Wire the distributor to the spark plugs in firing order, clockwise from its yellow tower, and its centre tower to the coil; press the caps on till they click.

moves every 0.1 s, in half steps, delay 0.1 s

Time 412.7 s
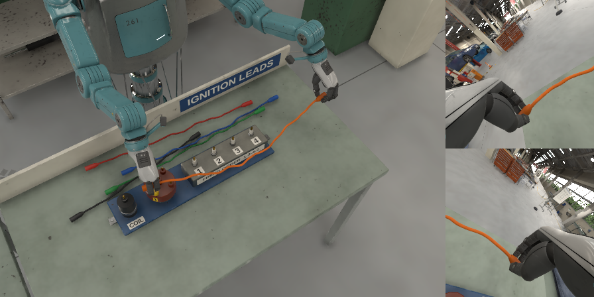C557 R449769395500600500528500404010t516534624i521560625m504559625e400745473 L582769479500600500429500571011t514465624i520439625m504440625e524740551

B471472500
B480481500
B489490500
hold
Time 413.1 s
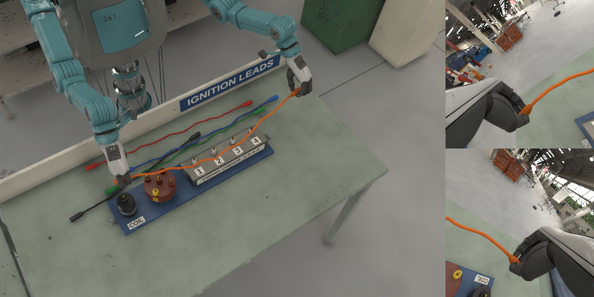C557 R431769400500600499528499404010t516534624i521560625m504559624e382745477 L564768483501600500429501571011t514465624i520439625m504440625e506741556

hold
hold
hold
hold
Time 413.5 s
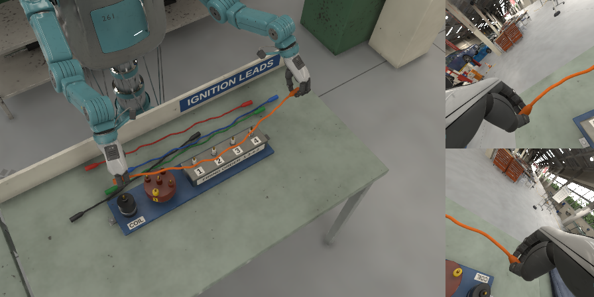C557 R431769400500600500529500404010t516534624i521560625m504559624e381745477 L564769483500600500429500571011t514465624i520439625m504440625e505741556

hold
hold
hold
R498502501500502496500 L496502500496498502500
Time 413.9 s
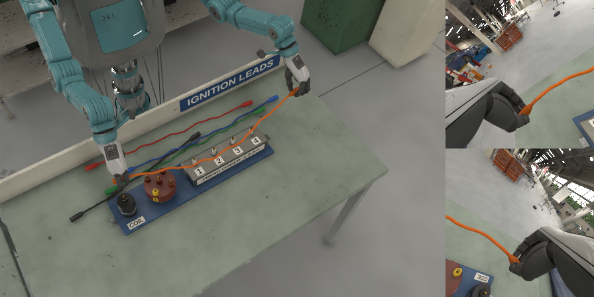C557 R430769400500600500528500404010t516534624i521560625m504559624e381745477 L564769483500600500429500571011t514465624i520439625m504440625e505740556

R498504501502504490500 L488504499494496505500
R498508501504506485500 L481508498487494510500
R498510501503506479500 L473510495482492513500
R497512504505508473500e478532504 L465516497477488517500
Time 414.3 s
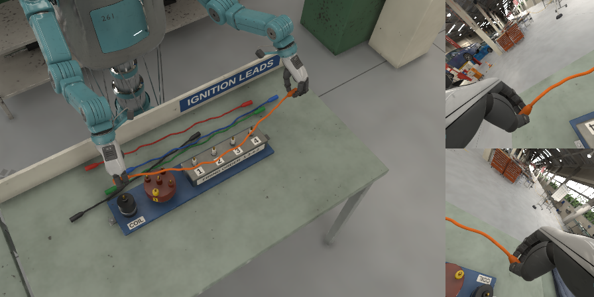C557 R430769400505600500527499404010t516534624i521560625m504559624e380747478 L562769483498600496428501569011t514465624i520439625m504440625e504744557

R495514504507512468500e469534504 L461518497475486521500
R495516504506512466500e464536504 L458520496475486521500
R497518504506512466500e463536506 L458520496475486521500e477556522
R497518504506512466500t501522492e470536512 L458520496473486522500e480554527
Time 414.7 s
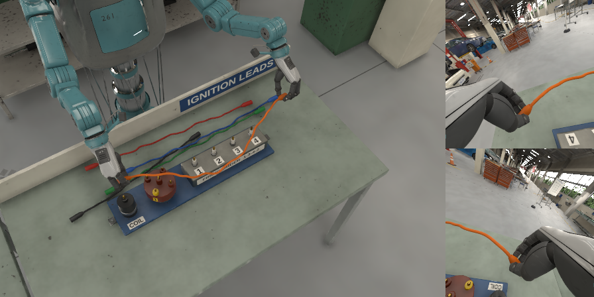C557 R431772401528596503519498402010t516534624i521560625m504558624e374755479 L553773481485596477421502561011t514465624i520439625m504440625e500755560

R500518504508510465500e474536515 L457520494473486522500e478552528
R504520509506510466500e473538517 L452520492472488520500e477552531
R511522515506508466500e478542524 L445524486472490520500e478552537
R524522522503506465500e489544532 L437524479469494519500e477548540
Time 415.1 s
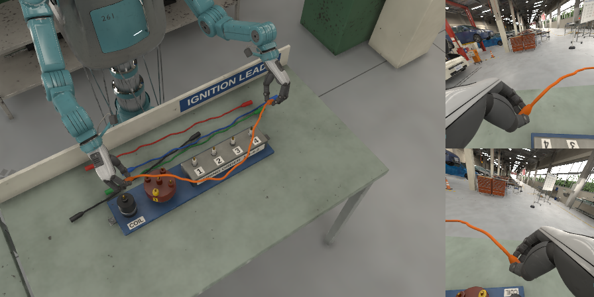C557 R432776402551586505510499401010t515534624i521560625m504559624e368762482 L543777479474586456415501553011t514465624i520439625m504440625e495767566

R535524528501504464500e490544536 L430528474468496517500e472546540
R542524533501502464500e482540533 L425528467466498516500e469542537
R543526535500502462500e479536530 L421530464466498516500e473538537
R545526534500502462500e484534532 L419530465466500516500t501478491i501515494e471534532
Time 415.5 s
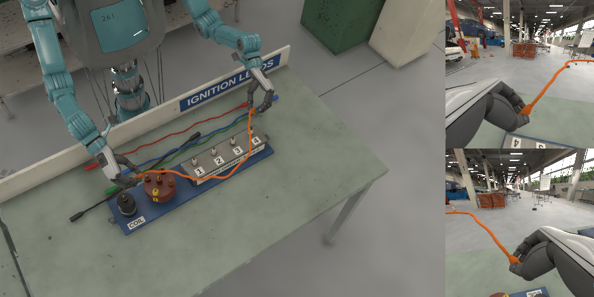C557 R439780408571570504507499400010t515534624i521560625m504558624e365771488 L529782473466570437413502549011t514465624i520439625m504440625e490777574

R548528535500500462500e488530530 L420530467467500515500e471530527
R548526537500500462500e487524524 L419530465468498517500e475524523
R546530536501500464500e487518519 L421532464467498515500i498513495e477518517
R541536529502500466500e494514516 L430538469469500515500e469516508
